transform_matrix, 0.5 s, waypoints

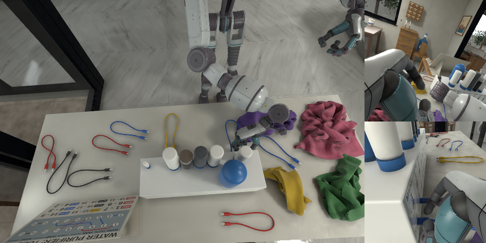R 797 -19 44, 57 -11 -81, -19 -98 0, 3, tips 19 40 133, 27 72 136, 9 56 79. L 470 299 356, 24 -79 -56, -97 -17 -18, 12, tips 24 -36 133, 26 -81 135, 9 -55 93. Base. Camera 1052 -279 970, -43 -3 -90, 4 100 -5
right matrix: 0.798 -0.194 0.570 0.797 -0.158 -0.981 -0.112 -0.019 0.581 -0.001 -0.814 0.044; gripper: 0.003; thumb: 0.019 0.040 0.133; index: 0.027 0.072 0.136; middle: 0.009 0.056 0.079
left matrix: -0.042 -0.969 0.244 0.470 -0.588 -0.174 -0.790 0.299 0.808 -0.177 -0.562 0.356; gripper: 0.012; thumb: 0.024 -0.036 0.133; index: 0.026 -0.081 0.135; middle: 0.009 -0.055 0.093
base: 0.000 0.000 0.000

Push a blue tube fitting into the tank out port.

right matrix: 0.790 0.072 0.609 0.726 0.057 -0.997 0.044 -0.018 0.611 0.000 -0.792 0.096; gripper: 0.012; thumb: 0.024 0.035 0.133; index: 0.026 0.081 0.135; middle: 0.009 0.055 0.091
left matrix: -0.042 -0.969 0.245 0.470 -0.589 -0.173 -0.789 0.298 0.807 -0.178 -0.563 0.357; thumb: 0.023 -0.036 0.133; index: 0.025 -0.081 0.135
